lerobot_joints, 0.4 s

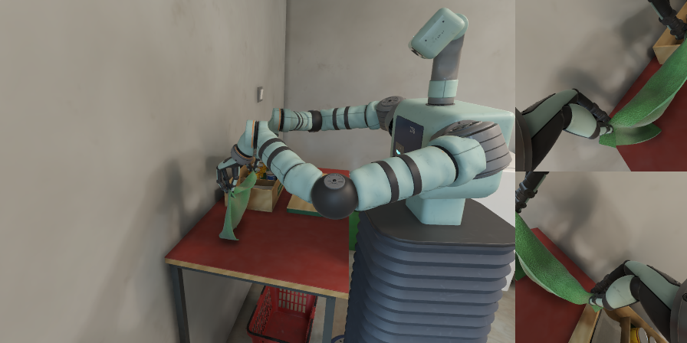R joints 70 46 -55 104 82 -114 115, 542 -138 213, 0 0 -100, 97 -24 0, 0, tips 13 30 105, 18 43 106, 4 44 106. L joints 71 31 -47 82 74 -91 63, 594 44 212, 1 0 -100, -94 35 0, 0, tips 12 -30 105, 18 -43 106, 4 -41 105. Torso joints 317. Base. Camera 442 850 564, 8 -94 -34, -100 -8 0
{"right_j1.pos": 69.7, "right_j2.pos": 45.8, "right_j3.pos": -54.8, "right_j4.pos": 103.5, "right_j5.pos": 81.6, "right_j6.pos": -114.1, "right_j7.pos": 114.7, "right_grip.pos": 1, "right_thumb_x.pos": 12.6, "right_thumb_y.pos": 30.4, "right_thumb_z.pos": 105.5, "right_index_x.pos": 18.0, "right_index_y.pos": 43.2, "right_index_z.pos": 105.8, "right_middle_x.pos": 4.2, "right_middle_y.pos": 43.7, "right_middle_z.pos": 105.7, "left_j1.pos": 70.5, "left_j2.pos": 30.7, "left_j3.pos": -47.3, "left_j4.pos": 82.4, "left_j5.pos": 74.5, "left_j6.pos": -90.5, "left_j7.pos": 63.0, "left_grip.pos": 0, "left_thumb_x.pos": 12.4, "left_thumb_y.pos": -30.3, "left_thumb_z.pos": 105.3, "left_index_x.pos": 18.1, "left_index_y.pos": -42.5, "left_index_z.pos": 105.6, "left_middle_x.pos": 3.9, "left_middle_y.pos": -41.3, "left_middle_z.pos": 105.2, "t1.pos": 317.1, "forward.pos": 0.0, "left.pos": 0.0, "turn_left.pos": 0.0}

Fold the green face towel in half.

{"right_j1.pos": 73.6, "right_j2.pos": 52.5, "right_j3.pos": -51.2, "right_j4.pos": 106.8, "right_j5.pos": 91.0, "right_j6.pos": -116.6, "right_j7.pos": 111.7, "right_grip.pos": 0, "right_thumb_x.pos": 18.1, "right_thumb_y.pos": 71.6, "right_thumb_z.pos": 80.8, "right_index_x.pos": 14.6, "right_index_y.pos": 15.7, "right_index_z.pos": 89.6, "right_middle_x.pos": 4.2, "right_middle_y.pos": 30.0, "right_middle_z.pos": 97.7, "left_j1.pos": 76.4, "left_j2.pos": 32.7, "left_j3.pos": -47.2, "left_j4.pos": 87.5, "left_j5.pos": 81.5, "left_j6.pos": -104.1, "left_j7.pos": 80.5, "left_grip.pos": 0, "left_thumb_x.pos": 18.6, "left_thumb_y.pos": -70.3, "left_thumb_z.pos": 81.5, "left_index_x.pos": 14.6, "left_index_y.pos": -16.4, "left_index_z.pos": 90.2, "left_middle_x.pos": 4.3, "left_middle_y.pos": -28.4, "left_middle_z.pos": 97.4, "t1.pos": 317.1, "forward.pos": 0.0, "left.pos": 0.0, "turn_left.pos": 0.0}
